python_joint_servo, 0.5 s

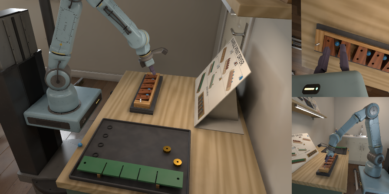R joints -27 14 -13 122 17 25 141, 500 144 89, 36 20 -91, 47 -89 -1, 27. Torso joints 354. Base. Camera 655 -872 575, -16 84 -53, 98 20 2
arm.servo_j([-0.472, 0.244, -0.223, 2.137, 0.301, 0.436, 2.461])
arm.gripper.move(0.027)
torso.move(0.354)
base.move(0.000, 0.000, 0.000)

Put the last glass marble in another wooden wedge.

arm.servo_j([-0.283, 0.114, -0.262, 2.286, 0.388, 0.440, 2.234])
